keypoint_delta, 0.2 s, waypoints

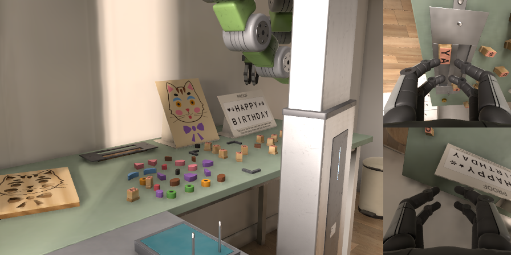R 301 192 1906, 0 100 0, -40 0 -91, 28, tips 18 -22 146, 18 22 147, -18 22 146, -18 -22 146. L 491 345 1450, 11 97 21, -69 -8 72, 25, tips 18 20 146, 18 -21 146, -18 -11 143, -18 11 143. Base. Camera 1170, 0 22 98, 100 0 0

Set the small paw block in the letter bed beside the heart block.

R487500496502500504499501495t500500500i500499500m500500500r500500500 L463490481490500502501501500t500501501i500499501m500490504r500509504 B500500500
